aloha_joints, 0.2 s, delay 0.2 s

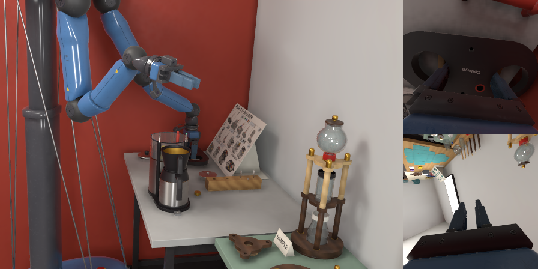R joints 30 -1 138 0 -59 0, 509 -463 546, 85 -49 -21, 50 87 0, 23. L joints 33 23 40 0 -63 -7, 451 453 28, 0 -1 -100, -44 90 -1, 89. Torso joints 845. Base. Camera 605 -1804 781, -4 96 -28, 100 6 7
[0.572, 0.399, 0.697, 0.007, -1.097, -0.119, 0.95, 0.526, -0.013, 2.401, 0.006, -1.024, -0.005, 0.25, 0.845, 0.000, 0.000, 0.000]

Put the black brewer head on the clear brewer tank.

[0.558, 0.347, 0.836, 0.007, -1.183, -0.104, 0.85, 0.529, -0.014, 2.401, 0.009, -1.024, -0.006, 0.25, 0.845, 0.000, 0.000, 0.000]
